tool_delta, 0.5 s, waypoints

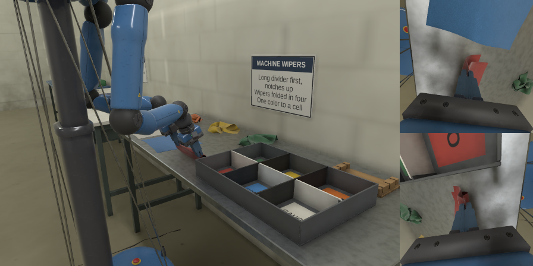R -25 448 1185, 32 92 20, -78 38 -49, 3. L -129 449 1349, 32 92 20, 78 -38 49, 3. Base. Camera 512, -1 29 96, 100 5 0

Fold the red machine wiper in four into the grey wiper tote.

R500538513519500500501 L500463513482499500501 B500500500
